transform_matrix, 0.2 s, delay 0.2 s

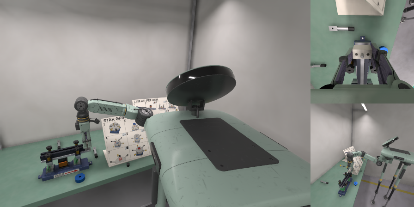R 524 492 1015, 1 -1 -100, -96 -27 0, 45. Base. Camera -404 288 1580, 92 -21 -33, -21 -98 3
matrix: 0.266 -0.964 0.007 0.524 -0.964 -0.266 -0.005 0.492 0.007 -0.005 -1.000 1.015; gripper: 0.045
base: 0.000 0.000 0.000

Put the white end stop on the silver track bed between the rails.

matrix: 0.266 -0.964 0.006 0.524 -0.964 -0.266 -0.005 0.492 0.007 -0.004 -1.000 1.010; gripper: 0.036
